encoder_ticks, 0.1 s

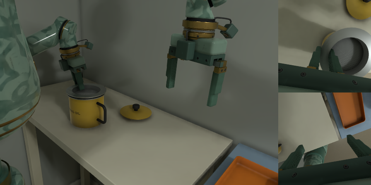R joints 88 48 -106 107 -123 88 -145, 416 -228 246, 0 0 -100, 0 -100 0, 110. L joints -5 -3 0 118 134 126 135, 344 229 123, 20 -2 -98, 1 -100 2, 20. Torso joints 536. Base. Camera 42 -514 417, 58 73 -37, 79 -61 6
3054,2592,845,3270,650,3045,400,110,1995,2017,2051,3394,3573,3481,3582,20,536,0,0,2048

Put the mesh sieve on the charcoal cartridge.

3054,2593,845,3270,650,3045,400,110,1991,2010,2056,3387,3580,3462,3585,0,536,0,0,2048
